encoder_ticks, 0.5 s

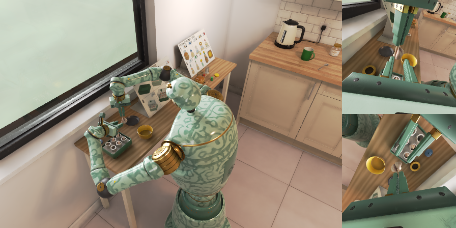R joints 118 5 -96 70 -109 110 73, 547 13 1012, 1 1 -100, 70 71 1, 4. L joints 62 39 -44 99 -92 74 110, 533 66 981, 3 -92 -40, -100 -3 -1, 26. Torso joints 246. Base. Camera -282 815 1983, 39 -64 -66, -85 -52 0
3388,2100,955,2842,807,3299,2883,4,2758,2489,1547,3169,1007,2886,3299,26,246,0,0,2048

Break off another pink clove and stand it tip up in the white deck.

3388,2101,955,2842,807,3299,2883,0,2770,2447,1523,3155,984,2868,3321,26,246,0,0,2048
